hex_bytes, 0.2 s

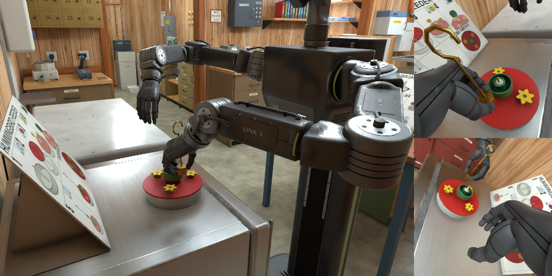R -165 271 907, 0 100 0, -2 0 -100, 41, tips 13 12 104, 18 66 106, 3 66 106, -10 67 103, -23 68 92. L -61 332 686, 8 93 36, 99 -2 -17, 19, tips 13 -25 104, 18 -57 105, 3 -56 106, -11 -51 102, -23 -52 92. Base. Camera 443, 0 35 94, 100 -1 0

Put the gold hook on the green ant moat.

7FD7FC8018008008007CF80080080080080080080080080080080080080080080090D73F80B8517C7745F1C800800800800800800800800800800800800800800800800800800
